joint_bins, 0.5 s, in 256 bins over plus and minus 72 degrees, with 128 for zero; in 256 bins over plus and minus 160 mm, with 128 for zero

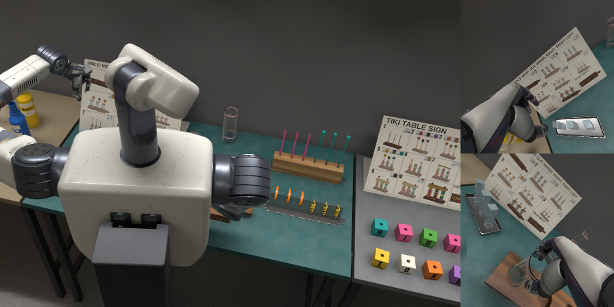R joints 29 1 -62 97 -8 -96 67, 476 72 150, 0 0 -100, 99 -13 0, 51, tips 16 12 124, 24 78 126, 7 77 125, -10 43 56, -22 42 51. L joints 73 56 -73 89 68 -58 20, 650 303 312, 0 0 -100, -97 25 0, 27, tips 15 -18 124, 15 -76 126, 6 -43 75, -10 -40 66, -21 -39 59. Torso joints 871. Base. Camera -574 -132 1281, 70 -5 -71, 0 -100 7

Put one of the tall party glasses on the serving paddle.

128 128 128 128 128 128 128 178 127 105 130 129 144 129 128 145 130 128 128 129 128 127 129 128 128 128 128 128 128 128 70 128 128 128 128 128 128 128 128 128 128 128 128 128 128 128 128 128 128 128
